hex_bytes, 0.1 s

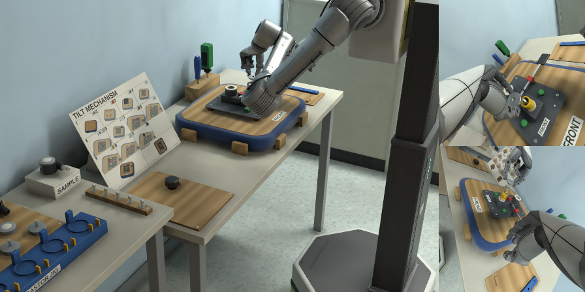R 348 936 2391, -1 100 0, -98 -1 -19, 26, tips 15 29 134, 26 72 136, 7 72 135, -11 43 71. L 124 901 2232, 0 100 -1, 52 0 -85, 19, tips 15 -26 134, 16 -75 135, 7 -48 68, -12 -47 60. Base. Camera 1116, 0 48 88, 100 0 0

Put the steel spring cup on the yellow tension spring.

800800800800800800BEA80080080080080080080080080080080080081D7DC82A800800800F62800800800800800800800800800800800800800800800
